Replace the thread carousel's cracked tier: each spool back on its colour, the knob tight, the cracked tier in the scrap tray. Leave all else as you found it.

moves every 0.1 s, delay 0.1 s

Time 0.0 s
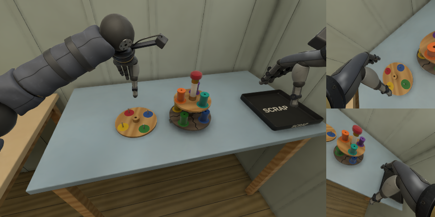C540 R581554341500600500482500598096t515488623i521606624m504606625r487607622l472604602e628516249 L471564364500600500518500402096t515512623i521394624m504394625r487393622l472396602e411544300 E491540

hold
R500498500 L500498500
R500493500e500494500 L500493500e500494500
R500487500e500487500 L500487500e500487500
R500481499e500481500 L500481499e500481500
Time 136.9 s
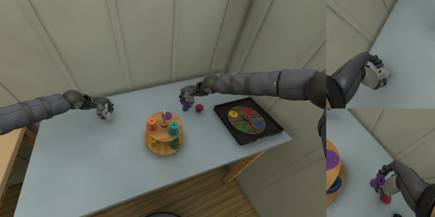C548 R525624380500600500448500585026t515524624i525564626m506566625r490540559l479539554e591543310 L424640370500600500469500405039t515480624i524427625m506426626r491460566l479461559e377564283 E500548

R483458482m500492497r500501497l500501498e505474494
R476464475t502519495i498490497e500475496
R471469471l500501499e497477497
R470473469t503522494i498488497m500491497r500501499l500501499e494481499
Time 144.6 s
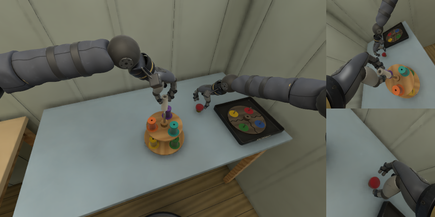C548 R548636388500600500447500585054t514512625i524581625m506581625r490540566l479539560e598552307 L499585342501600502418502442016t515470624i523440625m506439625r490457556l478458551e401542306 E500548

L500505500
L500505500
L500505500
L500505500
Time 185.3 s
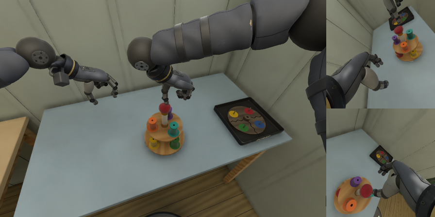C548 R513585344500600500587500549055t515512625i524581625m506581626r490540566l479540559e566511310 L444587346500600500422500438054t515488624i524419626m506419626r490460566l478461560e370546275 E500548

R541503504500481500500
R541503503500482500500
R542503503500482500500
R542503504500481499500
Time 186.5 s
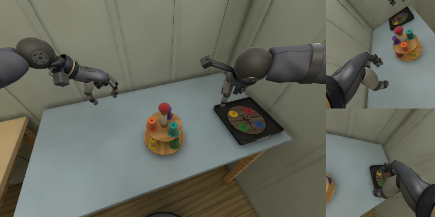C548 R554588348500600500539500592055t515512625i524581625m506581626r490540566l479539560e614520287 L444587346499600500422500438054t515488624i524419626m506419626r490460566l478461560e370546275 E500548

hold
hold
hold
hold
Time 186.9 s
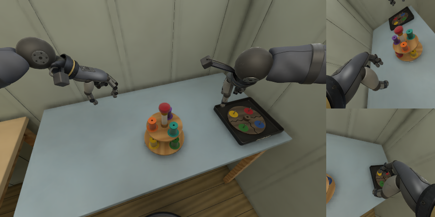C548 R554588348500600500539500592055t515512625i524581625m506581626r490540566l479539560e613520287 L444587346499600500422500438054t515488624i524419626m506419626r490460566l478461560e370546275 E500548

hold
hold
hold
hold
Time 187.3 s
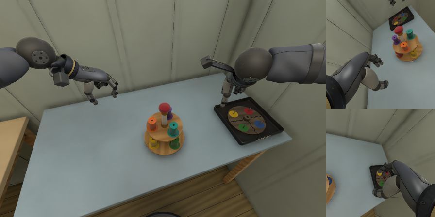C548 R554588348500600500539500592055t515512625i524581625m506581626r490540566l479539560e614520287 L444587346499600500422500438054t515488624i524419626m506419626r490460566l478461560e370546275 E500548

hold
hold
hold
hold
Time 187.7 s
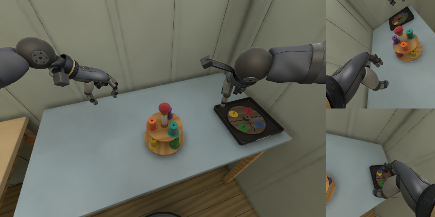C548 R554588348500600500539500592055t515512625i524581625m506581626r490540566l479539560e613520287 L444587346499600500422500438054t515488624i524419626m506419626r490460566l478461560e370546275 E500548

done
